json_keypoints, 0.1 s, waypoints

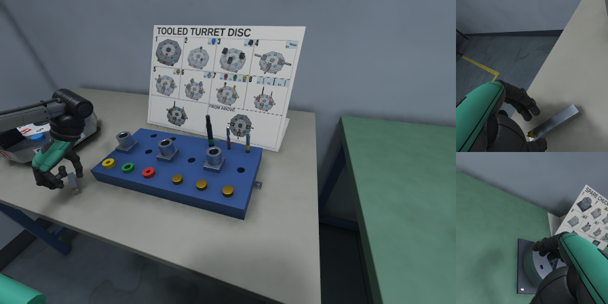R 372 -401 307, 0 1 -100, 90 -43 0, 96, tips 15 -12 123, 21 106 124, 4 106 125, -13 107 122, -28 104 102. L 366 578 -1, 0 0 -100, 84 -54 0, 32, tips 15 -23 124, 24 -70 126, 7 -70 125, -10 -40 66, -21 -39 60. Base. Head 17 32. Camera 153 26 384, 72 25 -65, 29 -96 -5
{"right": {"points": [372.4, -401.7, 426.7, 319.8, -376.1, 306.9, 424.7, -425.5, 306.5], "thumb": [15.0, -12.0, 123.1], "index": [21.1, 105.6, 124.2], "middle": [4.0, 106.3, 125.3], "ring": [-12.5, 106.7, 121.6], "little": [-28.1, 104.4, 102.2]}, "left": {"points": [366.2, 577.2, 119.2, 388.0, 563.8, -0.9, 344.1, 591.8, -0.7], "thumb": [15.0, -23.4, 124.3], "index": [23.8, -70.5, 125.6], "middle": [6.7, -70.5, 125.4], "ring": [-10.0, -39.9, 66.0], "little": [-21.5, -38.9, 59.6]}, "base": [0.0, 0.0, 0.000], "head": [0.300, 0.555]}

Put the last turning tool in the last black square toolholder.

{"right": {"points": [372.4, -401.6, 426.6, 319.7, -376.2, 306.9, 424.7, -425.6, 306.4]}, "left": {"points": [363.9, 578.0, 109.6, 386.0, 564.1, -10.4, 342.2, 592.3, -10.4], "thumb": [15.1, -23.4, 124.2], "middle": [6.6, -70.6, 125.4], "ring": [-10.1, -39.9, 66.2], "little": [-21.0, -38.9, 59.0]}, "base": [0.0, -0.6, 0.000], "head": [0.285, 0.557]}
